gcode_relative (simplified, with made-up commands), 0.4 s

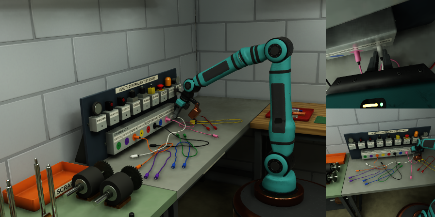R 695 90 65, 49 15 -86, 20 -98 -5, 14. Camera -695 1761 668, 64 -72 -25, -75 -65 -5

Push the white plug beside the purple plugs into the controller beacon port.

G91 G1 X-2.9 Y1.0 Z2.2 A-0.2 B0.3 C0.3 S31.5
